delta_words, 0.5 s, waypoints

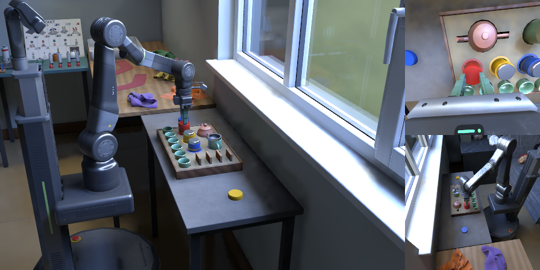R -80 745 1779, 0 100 0, 28 0 -96, 32. Base. Camera 1584, 0 42 91, 100 0 0

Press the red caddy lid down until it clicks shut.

R left 1 down 14 tipaway 0 B500500500
